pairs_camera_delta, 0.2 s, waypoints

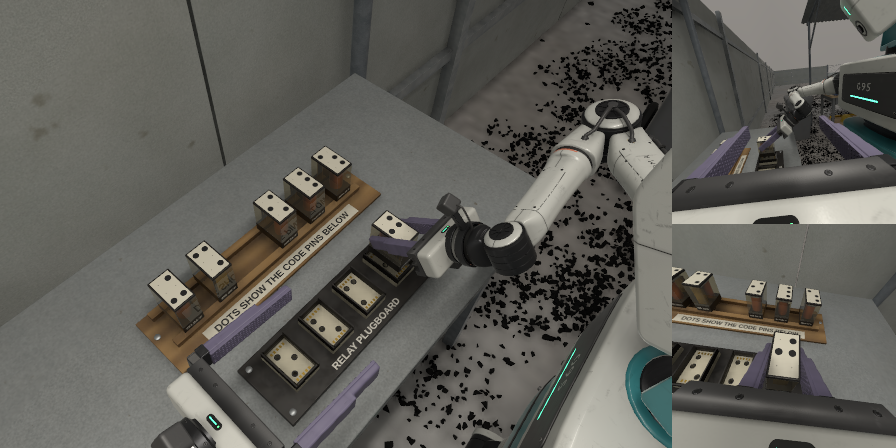R 92 17 940, -60 -7 80, 67 -59 45, 44. L -15 127 594, 69 -54 49, 72 54 -43, 128. Base. Camera 878, 2 -58 -81

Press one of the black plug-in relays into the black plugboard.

R: position x=+0 y=+0 z=+0 rotation rx=-0.1 ry=+0.0 rz=-0.1 grip=-9 | L: position x=+0 y=+0 z=+0 | base forward=+0 left=+0 turn_left=+0.0
